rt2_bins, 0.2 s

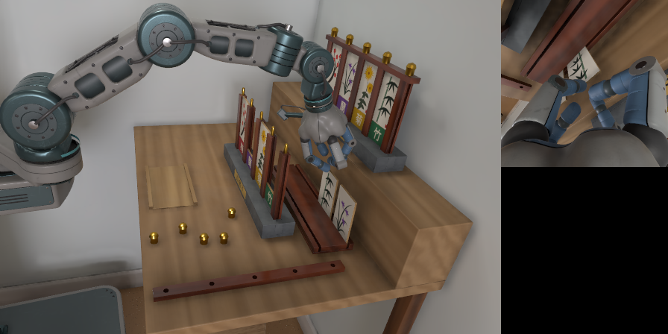R 749 -215 153, 35 -4 -94, 93 -11 35, 15, tips 0 -8 156, 21 0 125, 0 26 157, -21 0 125. Base. Camera 250 -878 595, 35 79 -50, 93 -36 9

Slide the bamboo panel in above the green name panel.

0 128 128 124 126 129 129 231 128 128 128 128 128 128 128 128 128 128 128 128 128 128 128
